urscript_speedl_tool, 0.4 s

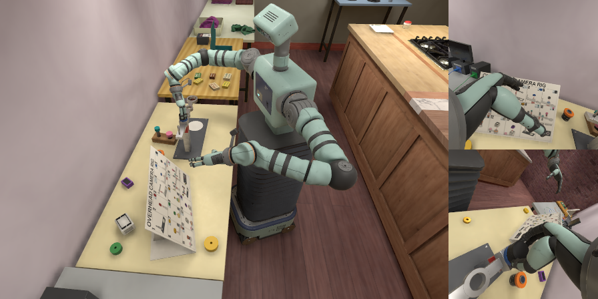R -219 739 1010, 0 100 0, 25 0 -97, 33, tips 10 17 104, 19 62 105, 3 63 105. L -89 660 634, -46 57 68, 83 2 55, 81, tips 13 10 103, 18 -89 104, 3 -89 105. Base. Camera 1762, -1 70 71, 100 1 0

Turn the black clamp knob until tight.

speedl(in_tool([-0.003, 0.001, 0.001, 0.01, -0.01, 0.39]), a=5) # right
rq_move(199) # right
set_thumb([0.004, -0.001, 0.002]) # right
set_index([0.000, 0.000, 0.000]) # right
set_middle([0.000, 0.000, 0.000]) # right
speedl(in_tool([0.000, -0.001, 0.000, 0.00, 0.00, 0.00]), a=5) # left
rq_move(0) # left
set_thumb([0.000, 0.000, 0.000]) # left
set_index([0.000, 0.000, 0.000]) # left
set_middle([0.000, 0.000, 0.000]) # left
set_base([0.000, 0.000, 0.000])
